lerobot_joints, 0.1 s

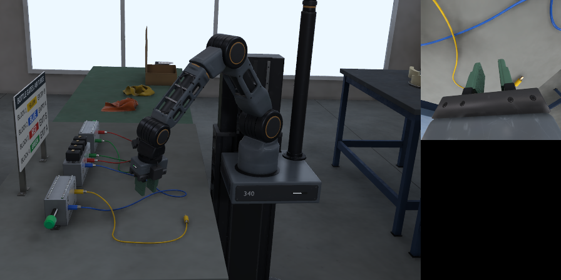R joints 54 28 105 -16 48 102, 292 -385 91, -18 -12 -98, -58 82 1, 30. Torso joints 508. Base. Camera 1654 -367 699, -94 12 -32, 11 99 4
{"j1.pos": 53.8, "j2.pos": 28.4, "j3.pos": 105.2, "j4.pos": -16.4, "j5.pos": 48.2, "j6.pos": 102.1, "grip.pos": 31, "t1.pos": 508.0, "forward.pos": 0.0, "left.pos": 0.0, "turn_left.pos": 0.0}

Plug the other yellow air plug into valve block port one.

{"j1.pos": 47.4, "j2.pos": 27.2, "j3.pos": 108.7, "j4.pos": -14.3, "j5.pos": 50.3, "j6.pos": 123.5, "grip.pos": 31, "t1.pos": 508.0, "forward.pos": 0.0, "left.pos": 0.0, "turn_left.pos": 0.0}
